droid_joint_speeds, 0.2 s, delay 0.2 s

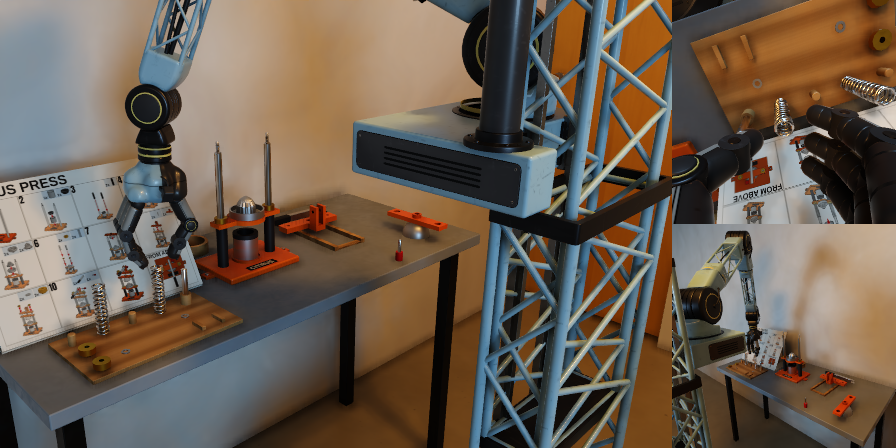R joints -29 49 6 111 -9 18 -29, 569 352 140, 2 6 -100, 34 94 6, 41, tips 0 -33 176, 30 30 178, 0 31 178, -30 31 178. Torso joints 617. Base. Camera -520 963 629, 66 -67 -34, -71 -71 1

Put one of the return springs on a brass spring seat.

[-0.01, 0.09, -0.02, -0.03, -0.01, -0.05, 0.01, 0.73, 0.000, 0.000, 0.000, 0.000, 0.000, 0.000, 0.000, 0.000, 0.000, 0.000, 0.000, 0.000, 0.000, 0.000, 0.000, 0.00]
